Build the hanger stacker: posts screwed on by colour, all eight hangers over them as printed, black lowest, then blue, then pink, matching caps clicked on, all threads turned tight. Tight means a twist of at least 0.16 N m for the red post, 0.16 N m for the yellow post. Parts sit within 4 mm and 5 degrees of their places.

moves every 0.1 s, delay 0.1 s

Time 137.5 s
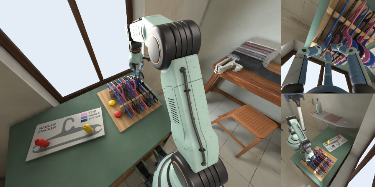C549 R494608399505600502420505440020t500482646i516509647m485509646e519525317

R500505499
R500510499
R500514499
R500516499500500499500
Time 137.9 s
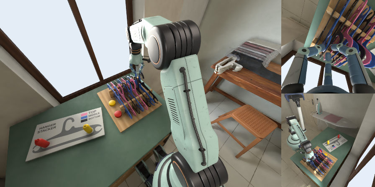C549 R494610398505600502420505440020t500482646i516509647m485509646e519526317

R500512499
R500507500
R500503500
hold
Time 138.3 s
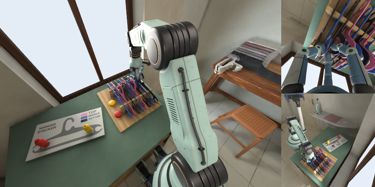C549 R494615398506600502420506440020t500482646i516509647m485509646e519527318

R500500500
hold
Rt500505500i496497500m504497500
hold
Rt500505500i496497500m504497500
Rt500505500i495497500m504498500
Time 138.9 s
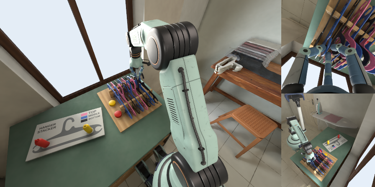C549 R494615398506600502420506440014t500485646i513508647m487507647e519527318

Rt500505500i495498500m504498500
Rt500499500i495497500m505497500
Ri495496499m505497499
Rt500499499i499499499m506496499
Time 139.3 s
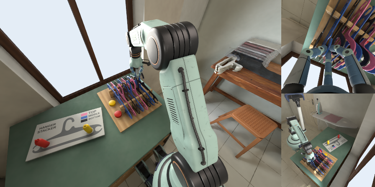C549 R494615398506600502420506440007t500488647i509506647m491506647e519527318

Rt500506498i496497497m504497497
Rt500512495i490494493m509494493
Rt500515493i484491489m514491489
Rt500514493i484490489m515491489
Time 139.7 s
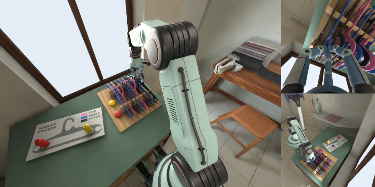C549 R494615398506600502420506440003t500488647i507504646m494504646e519527318

hold
R500497500
R500493500
R500484500
R500474500
